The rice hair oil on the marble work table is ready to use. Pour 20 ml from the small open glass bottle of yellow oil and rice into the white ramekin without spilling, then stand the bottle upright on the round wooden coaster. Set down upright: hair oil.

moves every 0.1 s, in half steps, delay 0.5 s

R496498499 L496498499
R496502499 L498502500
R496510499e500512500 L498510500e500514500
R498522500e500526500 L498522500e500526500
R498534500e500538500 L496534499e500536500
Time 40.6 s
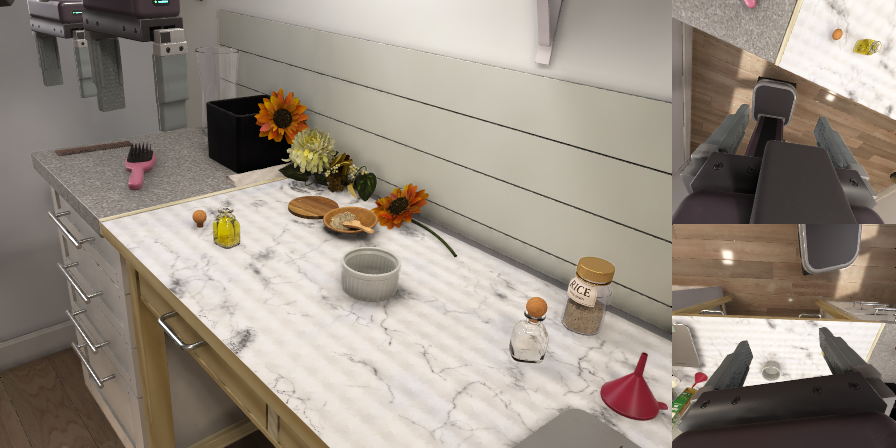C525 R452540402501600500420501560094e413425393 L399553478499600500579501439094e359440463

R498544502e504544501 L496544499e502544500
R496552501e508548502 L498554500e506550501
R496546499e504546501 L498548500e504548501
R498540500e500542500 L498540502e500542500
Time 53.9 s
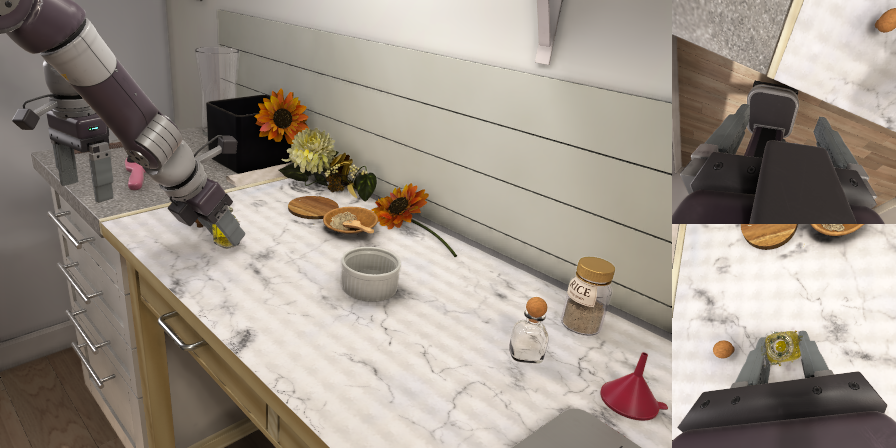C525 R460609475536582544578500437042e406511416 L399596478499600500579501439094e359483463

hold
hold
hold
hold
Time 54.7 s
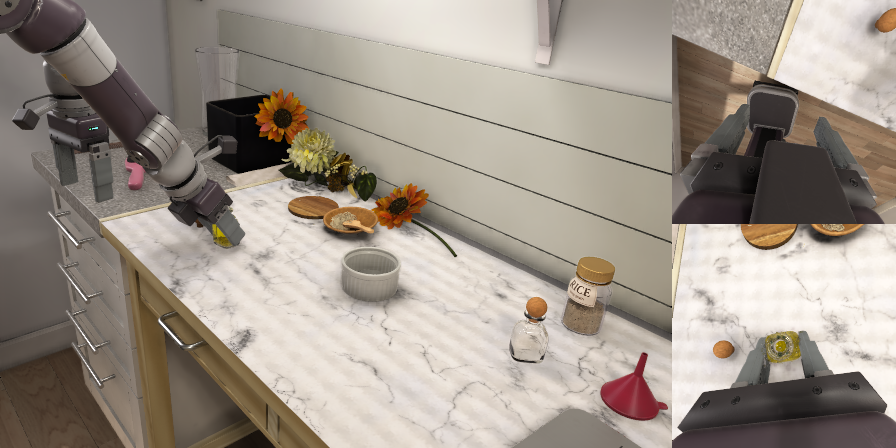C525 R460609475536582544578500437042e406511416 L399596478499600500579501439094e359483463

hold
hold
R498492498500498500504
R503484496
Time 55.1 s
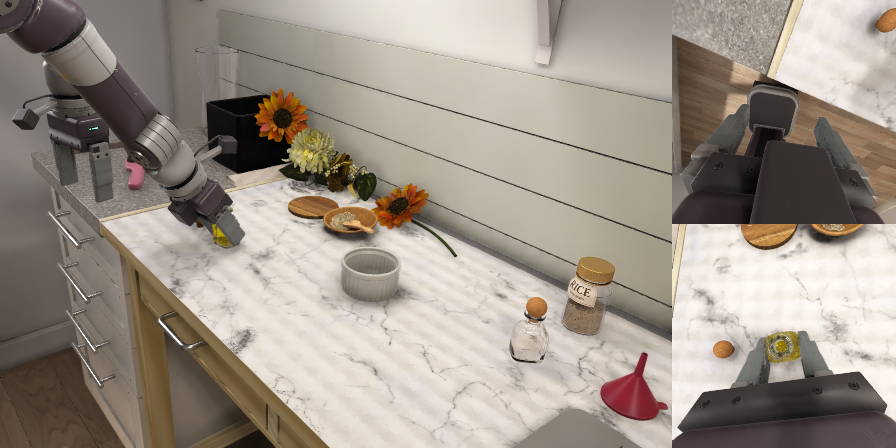C525 R460609475536582544578500437042e406511416 L399596478499600500579501439094e359483463

R507470495500496500500
R509462494500494500500
R519452490500490500500
R530448484500488500500
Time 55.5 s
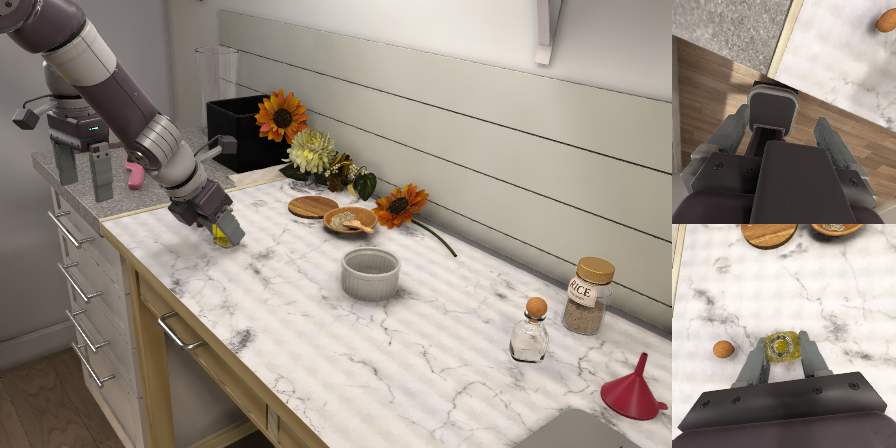C525 R460609475536582544578500437042e406511416 L399596478499600500579501439094e359483463

R541450478500486500500
R549458472500486500500
R560470468500484500500
R569478463500484498500
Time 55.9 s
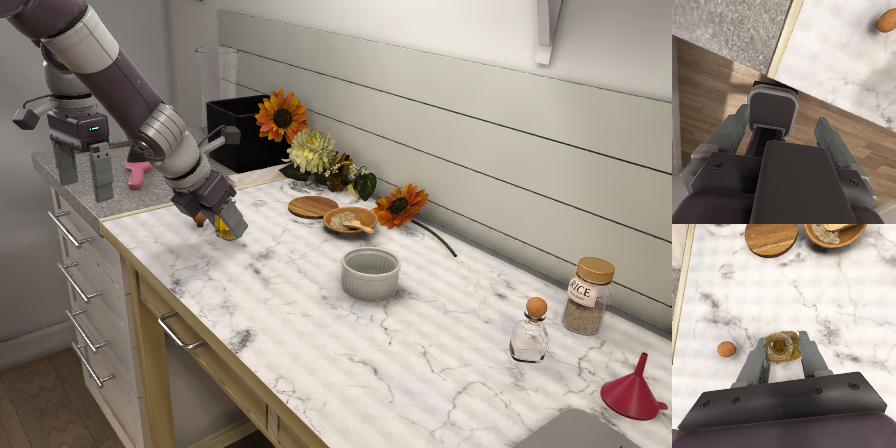C525 R462602474534582546580500440041e409503414 L399596478499600500579501439094e359483463

R576486459500484498500
R579492455500484498500
R579496455500484500500
R579498455500486500500
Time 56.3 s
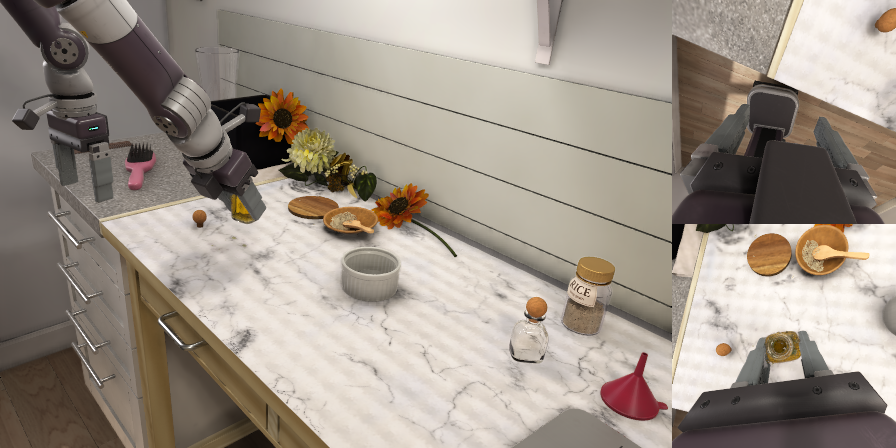C525 R471594470530582549585500448041e414497412 L399596478499600500579501439094e359483463

R579500457500486498500
R578500459500486498500
R573500462500486498500e550558478 Le504502501
R564500467500488498500
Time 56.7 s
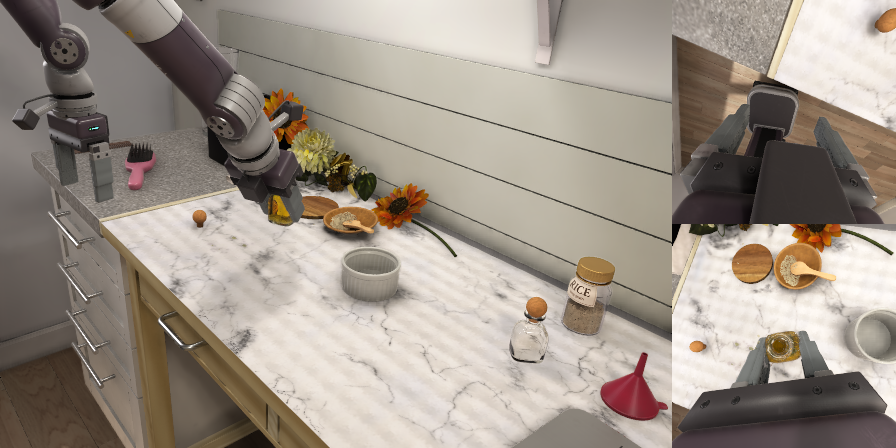C525 R489591460523582552592500460041e429500407 L399596478499600500579501439094e359483463

R551500472500492498500
R538498477500494498500
R524496485500496498500e522522492
R514496493500498498500e517510495 Le502500500
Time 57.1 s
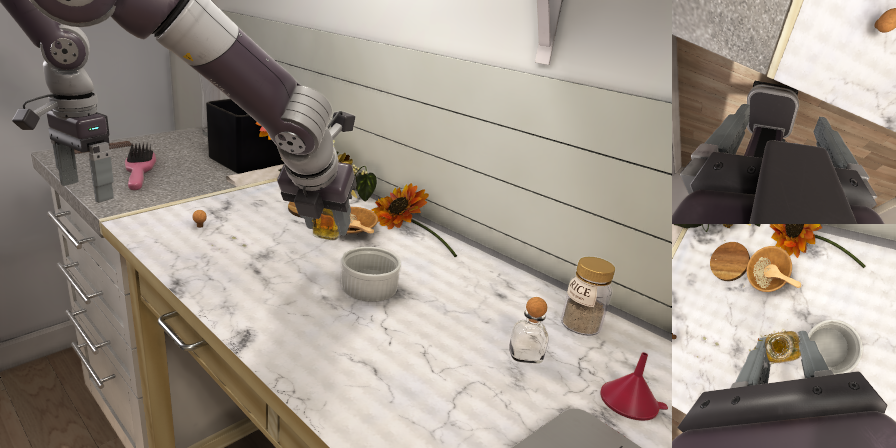C525 R505592452517582554595500470041e439507403 L399596478499600500579501439094e359483463

R505498497500498498500e509506498
Re504506499
hold
L496498499
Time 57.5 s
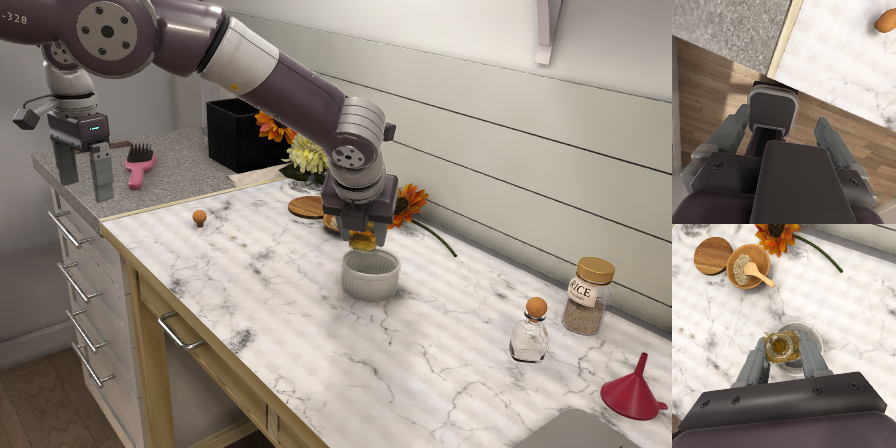C525 R517592445513582555597500477041e447518399 L399595478499600500579501439094e359483463

hold
hold
hold
R496494501
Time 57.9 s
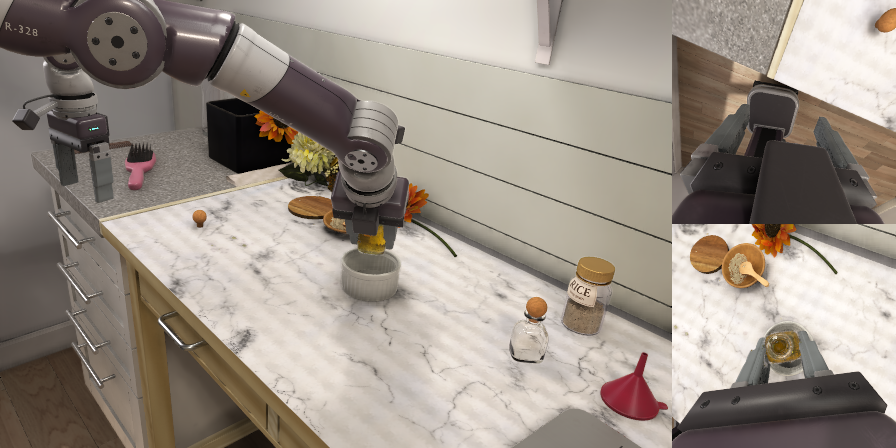C525 R519593444513582555598499479041e449519399 L399596478499600500579501439094e359483463

hold
hold
hold
hold
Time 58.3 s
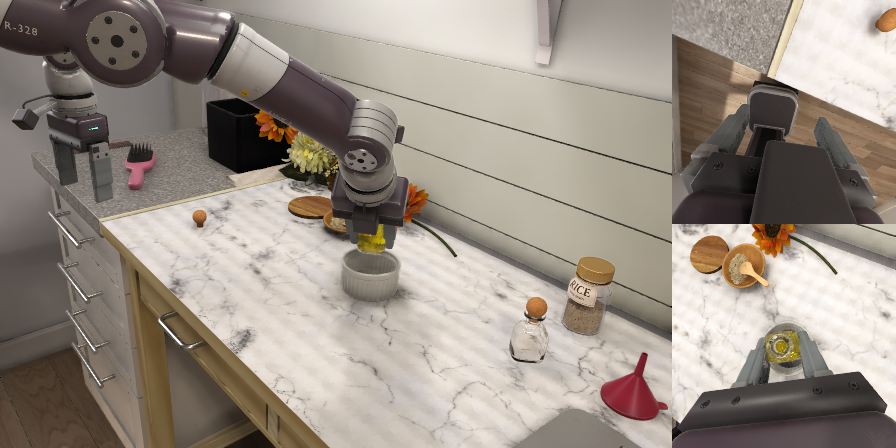C525 R519593444513582555598499479041e449519399 L398596478499600500579501439094e359483463

hold
hold
hold
hold
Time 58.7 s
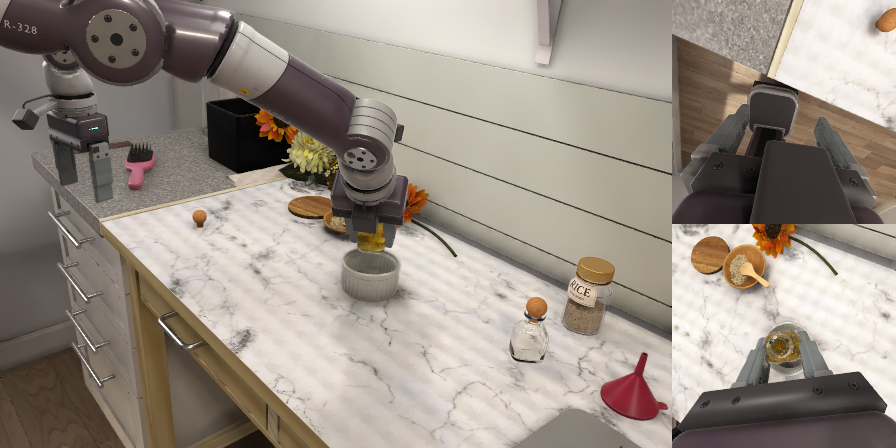C525 R519592444513582555598499479041e449518399 L398596478499600500579501439094e359483463

hold
hold
hold
hold
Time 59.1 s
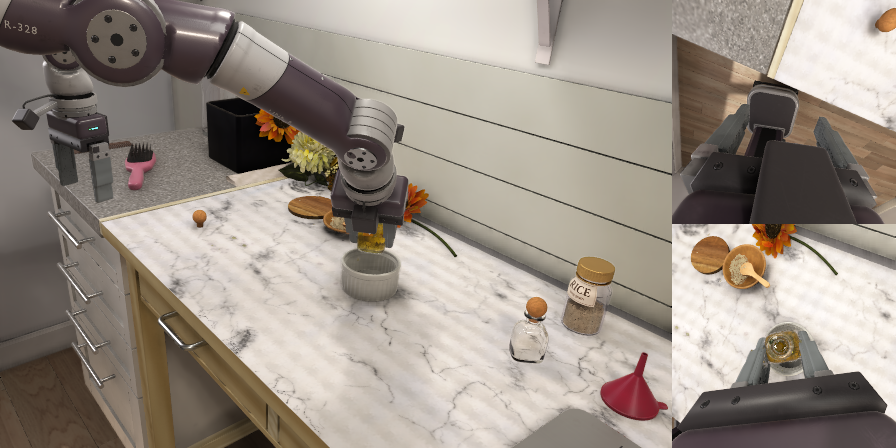C525 R519592444513582555598499479041e449518399 L398596478499600500579501439094e359483463

hold
hold
hold
hold
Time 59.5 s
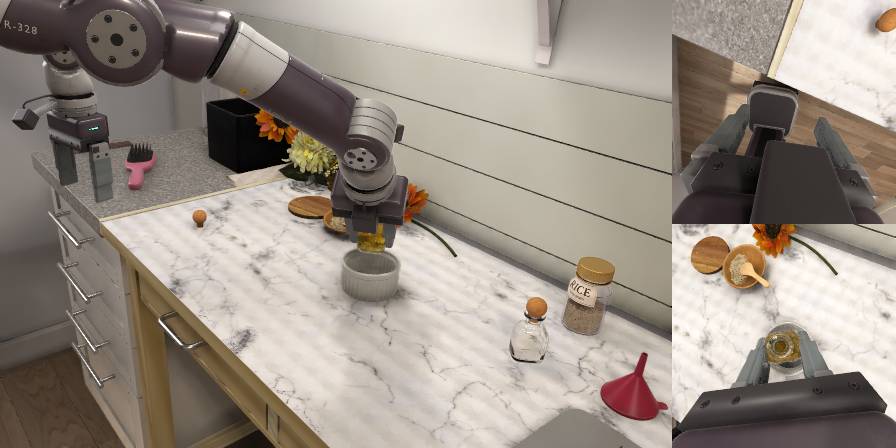C525 R519592444513582555598499479041e449518399 L398596478499600500579501439094e359483463

hold
hold
hold
hold
